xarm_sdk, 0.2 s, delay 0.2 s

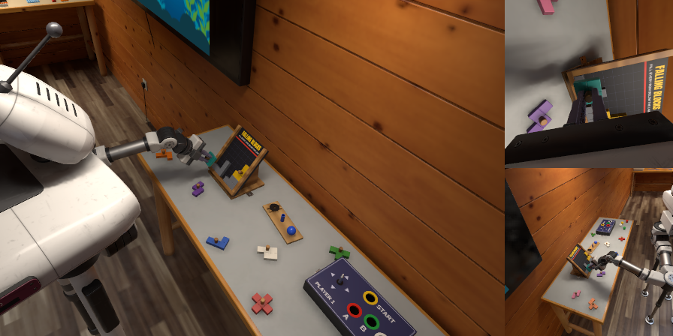R 749 190 117, 69 -17 -70, 68 -17 71, 12. Base. Camera 38 -605 1006, 59 46 -66, 66 -74 8
arm.set_servo_cartesian([749.0, 190.0, 117.0, 134.6, 0.0, 76.1])
arm.set_gripper_position(95)
base.move(0.0, 0.0, 0.0)

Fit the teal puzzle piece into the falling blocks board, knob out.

arm.set_servo_cartesian([781.8, 177.1, 95.8, 130.9, 2.1, 78.0])
arm.set_gripper_position(3)
base.move(0.0, 0.1, 0.0)
